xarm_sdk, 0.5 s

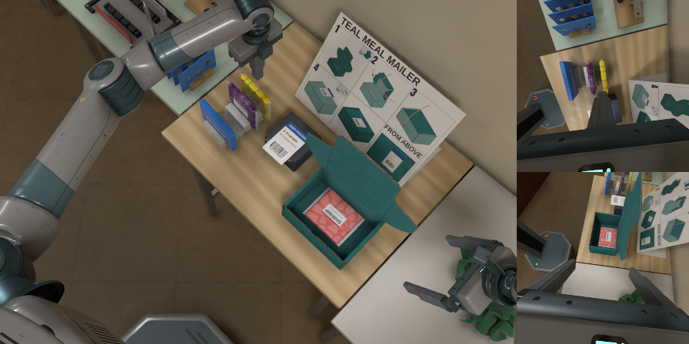R 683 -284 302, 0 50 -86, 100 0 0, 128. L 784 335 232, 3 0 -100, 100 -8 3, 0. Base. Camera 291 -187 1333, 25 27 -93, 71 -70 -1
right.set_servo_cartesian([683.2, -284.0, 302.4, -179.8, -30.2, 89.6])
right.set_gripper_position(850)
left.set_servo_cartesian([784.4, 335.5, 232.4, 178.3, -0.3, 85.3])
left.set_gripper_position(0)
base.move(0.0, 0.0, 0.0)

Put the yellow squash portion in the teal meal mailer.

right.set_servo_cartesian([682.9, -284.0, 302.4, -179.8, -30.2, 89.6])
left.set_servo_cartesian([795.5, 350.6, 156.6, 179.6, -0.2, 84.7])
left.set_gripper_position(274)
base.move(0.0, 0.1, 0.0)
